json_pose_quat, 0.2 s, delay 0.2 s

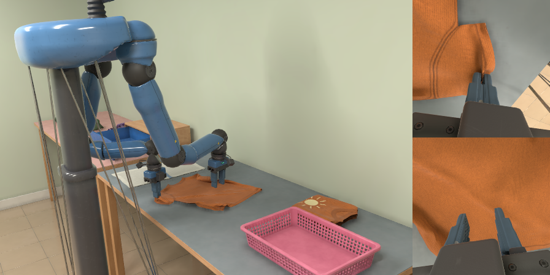R 496 -26 67, -2 9 -100, 97 25 0, 41. L 246 110 36, 0 0 -100, -96 -27 0, 3. Base. Camera -482 -1525 759, 51 82 -25, 84 -54 -6
{"right": {"position": [0.496, -0.026, 0.067], "rotation": [0.038, -0.611, -0.790, -0.031], "gripper": 0.041}, "left": {"position": [0.246, 0.110, 0.036], "rotation": [0.001, -0.795, 0.606, 0.002], "gripper": 0.003}, "base": [0.000, 0.000, 0.000]}

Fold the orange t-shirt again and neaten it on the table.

{"right": {"position": [0.467, -0.086, 0.077], "rotation": [0.019, -0.607, -0.794, -0.013]}, "left": {"gripper": 0.006}}
